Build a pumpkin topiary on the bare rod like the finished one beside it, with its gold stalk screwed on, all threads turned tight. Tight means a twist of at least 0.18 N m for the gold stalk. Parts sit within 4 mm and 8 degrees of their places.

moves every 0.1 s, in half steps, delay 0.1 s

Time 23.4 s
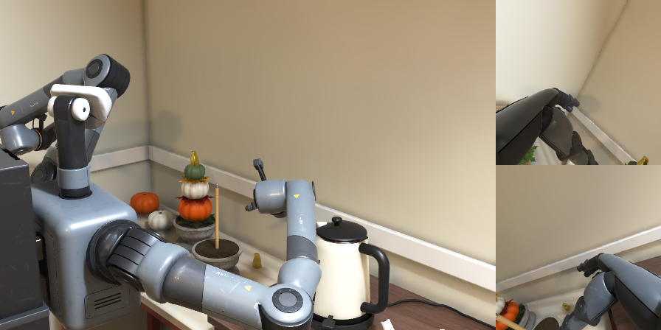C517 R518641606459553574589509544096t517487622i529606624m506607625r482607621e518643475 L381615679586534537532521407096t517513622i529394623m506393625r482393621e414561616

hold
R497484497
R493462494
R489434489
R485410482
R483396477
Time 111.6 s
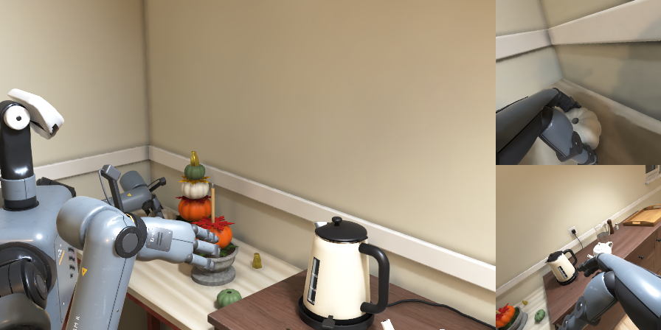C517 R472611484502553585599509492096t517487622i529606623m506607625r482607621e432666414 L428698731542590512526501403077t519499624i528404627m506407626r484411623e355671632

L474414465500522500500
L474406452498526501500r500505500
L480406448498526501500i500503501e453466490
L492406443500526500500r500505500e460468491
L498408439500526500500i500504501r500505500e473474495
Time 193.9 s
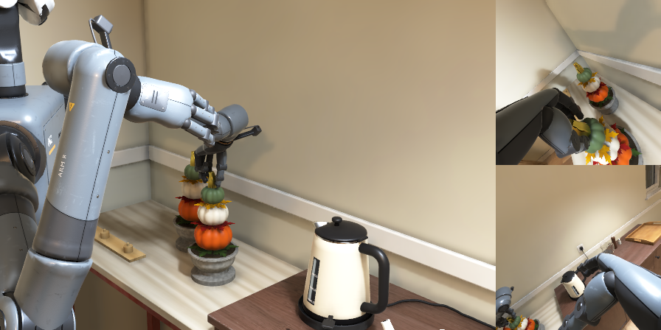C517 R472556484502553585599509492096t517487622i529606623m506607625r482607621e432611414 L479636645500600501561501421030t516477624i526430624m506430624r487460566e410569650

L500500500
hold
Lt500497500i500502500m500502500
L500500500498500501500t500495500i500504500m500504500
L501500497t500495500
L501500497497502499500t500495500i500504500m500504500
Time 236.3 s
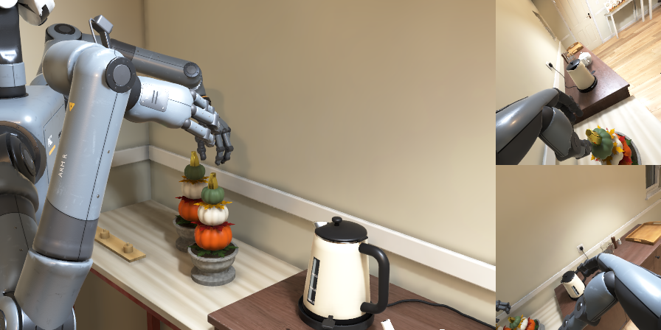C517 R472556484502553585599509492096t517487622i529606623m506607625r482607621e432611414 L477617644498600494417502556045t517484624i526422625m506422624r487460567e377542644

L468464471487450505500
L461474465489452504500e448454453
L459486464489454506500e446464454
L461494465489456506500e450474457
L469500473491466504500e461484465
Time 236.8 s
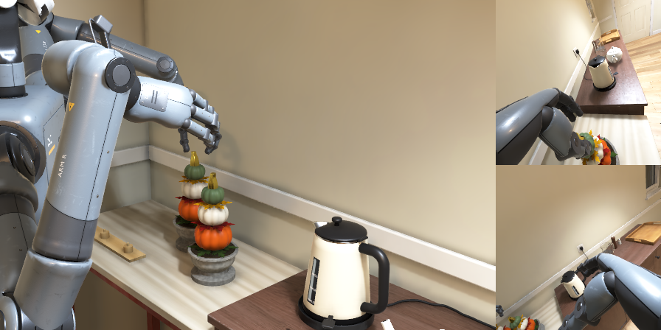C517 R472556483502553585599509492096t517487622i529606623m506607625r482607621e432611414 L467611634498598482401501514045t517484624i526422625m506422624r487460567e363531632

L478502482493478503500e474492478
L491502493496490501500e488498490
L499500498e495500498
Le500502500
hold
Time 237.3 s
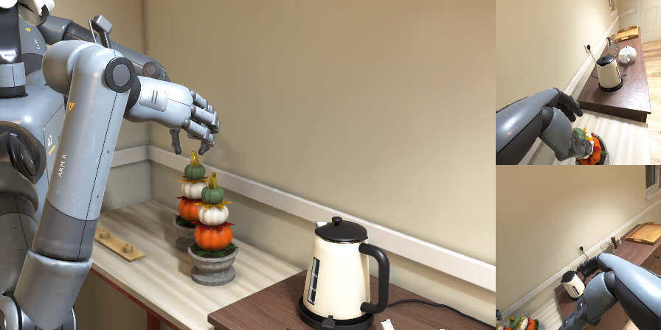C517 R472556484502553585599509492096t517487622i529606623m506607625r482607621e432611414 L464611632500598479400501504045t517484624i526422625m506422624r487460567e360530628

hold
hold
hold
hold
hold
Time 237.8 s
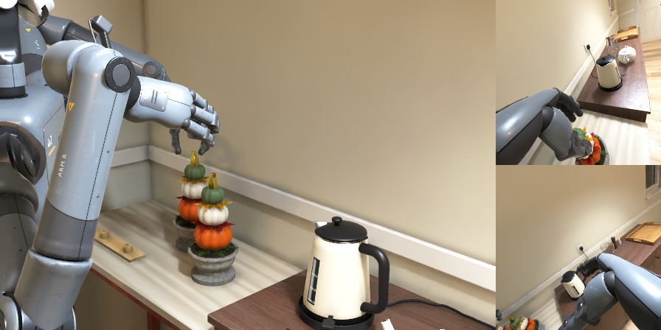C517 R472556484502553585599509492096t517487622i529606623m506607625r482607621e432611414 L464611632500598479400500504045t517484624i526422625m506422624r487460567e360530628

hold
hold
hold
hold
hold
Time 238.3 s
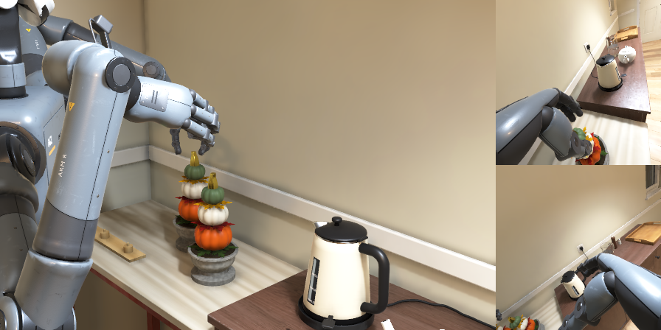C517 R472556484502553585599509492096t517487622i529606623m506607625r482607621e432611414 L464611632500598479400500504045t517484624i526422625m506422624r487460567e360530628

done
